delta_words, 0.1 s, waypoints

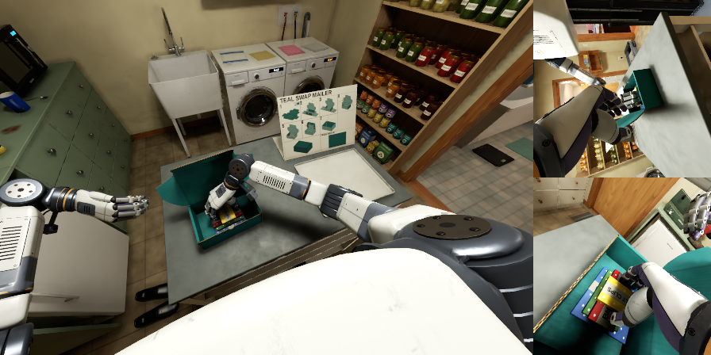R -161 630 312, 0 100 0, -86 0 -51, 65, tips 15 7 125, 21 87 126, 4 86 125, -13 86 122, -28 87 109. L -403 499 275, 47 62 63, -80 0 60, 29, tips 15 -25 124, 21 -68 125, 4 -68 125, -12 -69 122, -27 -71 109. Base. Head -23 53. Camera 683, 0 80 61, 100 0 0

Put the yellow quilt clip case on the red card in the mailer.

R right 12 up 41 near 1 tipaway 0 open 1t500500500i500500499m500503500r500501500l500501500 L away 1 tipaway 0 close 1t500500500i500500500m499500500r500500500l500500500 B500500500 E499500
